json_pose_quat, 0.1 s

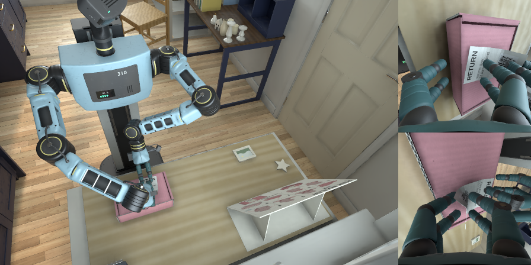R 475 6 114, -43 22 -87, -88 10 46, 15, tips 19 -17 131, 19 14 131, -19 15 131, -19 -15 131. L 379 21 92, 47 -2 -88, 88 -5 47, 60, tips 19 38 131, 19 -38 131, -19 -38 131, -19 38 131. Base. Camera 931 -46 1051, -56 31 -77, 40 91 8
{"right": {"position": [0.475, 0.006, 0.114], "rotation": [0.093, 0.629, -0.736, -0.232], "gripper": 0.015, "thumb": [0.019, -0.017, 0.131], "index": [0.019, 0.014, 0.131], "middle": [-0.019, 0.015, 0.131], "ring": [-0.019, -0.015, 0.131]}, "left": {"position": [0.379, 0.021, 0.092], "rotation": [0.173, 0.705, 0.667, 0.169], "gripper": 0.060, "thumb": [0.019, 0.038, 0.131], "index": [0.019, -0.038, 0.131], "middle": [-0.019, -0.038, 0.131], "ring": [-0.019, 0.038, 0.131]}, "base": [0.000, 0.000, 0.000]}

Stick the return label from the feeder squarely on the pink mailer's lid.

{"right": {"position": [0.475, 0.007, 0.114], "thumb": [0.019, -0.016, 0.132], "index": [0.019, 0.015, 0.131]}, "left": {"position": [0.380, 0.016, 0.091], "rotation": [0.176, 0.705, 0.667, 0.168], "gripper": 0.061}}
